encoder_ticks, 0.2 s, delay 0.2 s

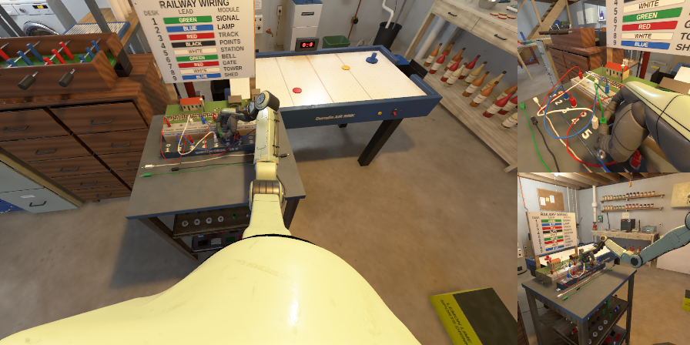R joints -10 43 69 49 -93 -12, 682 304 70, -43 42 -80, 69 73 1, 0, tips 21 42 129, 24 67 132, 8 54 76, -13 52 68. Torso joints 548. Base. Camera 101 15 668, 57 12 -81, 20 -98 0
1938,2542,2837,2603,986,1906,0,21,42,129,24,67,132,8,54,76,-13,52,68,548,0,0,2048

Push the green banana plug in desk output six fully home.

1960,2548,2831,2611,972,1893,0,25,64,117,29,47,118,8,54,76,-13,52,68,548,0,0,2048
